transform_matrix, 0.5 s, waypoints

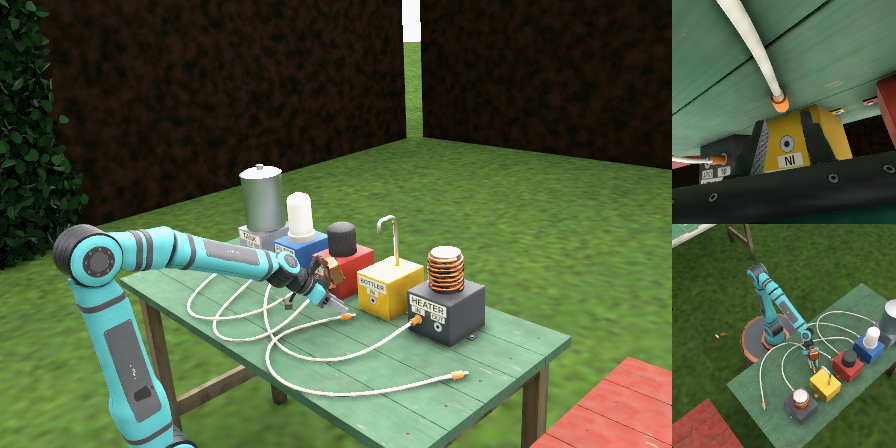R 615 -169 45, 59 -44 -68, 59 81 0, 36. Camera -646 -1195 882, 73 59 -33, 61 -79 -7
matrix: -0.551 0.589 0.591 0.615 0.397 0.808 -0.435 -0.169 -0.734 -0.005 -0.679 0.045; gripper: 0.036

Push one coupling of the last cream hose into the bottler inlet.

matrix: -0.541 0.610 0.579 0.619 0.413 0.792 -0.449 -0.171 -0.733 -0.005 -0.681 0.018
